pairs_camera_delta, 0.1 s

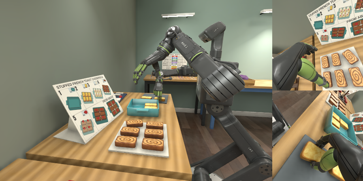R 209 71 1270, 1 97 23, -22 23 -95, 42, tips 15 18 124, 24 75 125, 7 75 125, -10 40 63, -21 39 57. L 56 -43 657, -1 97 23, 99 -2 12, 96, tips 15 12 123, 21 -106 124, 4 -106 125, -13 -107 122, -28 -104 102. Base. Camera 1247, 0 -97 -23

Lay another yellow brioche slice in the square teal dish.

R: position x=-1 y=-14 z=-5 grip=-15 thumb thumb_x=+0 thumb_y=+3 thumb_z=+0 index index_x=+0 index_y=-1 index_z=-1 middle middle_x=+0 middle_y=-2 middle_z=+0 ring ring_x=+0 ring_y=+0 ring_z=+0 little little_x=+0 little_y=+0 little_z=+0 | L: position x=+0 y=+0 z=+0
